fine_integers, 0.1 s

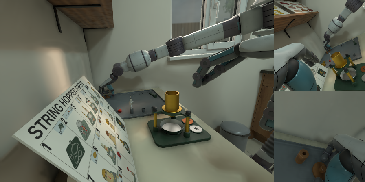R 977 -529 9, 0 0 -100, 94 -33 1, 30, tips 24 24 133, 24 92 135, 9 55 93. L 536 192 234, 26 -36 -90, -51 73 -45, 119, tips 21 14 152, 30 -130 154, 6 -130 154. Base. Camera 742 435 344, -1 -95 -30, -100 4 -7
97690,-52939,938,25605,18119,29,2963,2408,2355,13312,2445,9240,13474,856,5475,9348,53553,19186,23384,-8813,27923,-6546,11900,2136,1355,15192,2993,-12973,15355,582,-13026,15444,0,0,0

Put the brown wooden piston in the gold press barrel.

97690,-52940,337,25604,18117,23,2942,2369,2356,13308,2397,9237,13462,859,5474,9337,53583,19194,23385,-8814,27923,-6550,11900,2134,1349,15194,2996,-12957,15361,582,-13008,15449,8,9,3
